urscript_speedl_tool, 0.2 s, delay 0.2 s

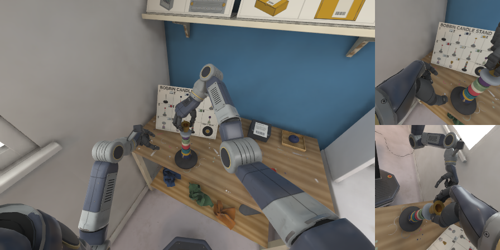R -8 436 435, 0 100 0, -91 0 -42, 28, tips 15 25 124, 24 68 125, 6 69 125, -10 43 56, -22 42 51. L -154 507 407, 59 77 25, 39 0 -92, 44, tips 15 -6 125, 15 -87 125, 6 -43 75, -10 -40 66, -21 -39 60. Base. Camera 705, 0 70 71, 100 0 0

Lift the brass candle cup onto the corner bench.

speedl(in_tool([-0.001, 0.001, -0.010, 0.00, 0.00, 0.00]), a=5) # right
rq_move(220) # right
set_thumb([0.000, 0.000, 0.000]) # right
set_index([0.000, 0.000, 0.000]) # right
set_middle([0.000, 0.000, 0.000]) # right
set_ring([0.000, 0.000, 0.000]) # right
set_little([0.000, 0.000, 0.000]) # right
speedl(in_tool([0.000, 0.000, 0.000, 0.00, 0.00, 0.00]), a=5) # left
rq_move(139) # left
set_thumb([0.000, 0.000, 0.000]) # left
set_index([0.000, 0.000, 0.000]) # left
set_middle([0.000, 0.000, 0.000]) # left
set_ring([0.000, 0.000, 0.000]) # left
set_little([0.000, 0.000, 0.000]) # left
set_base([0.000, 0.000, 0.00])
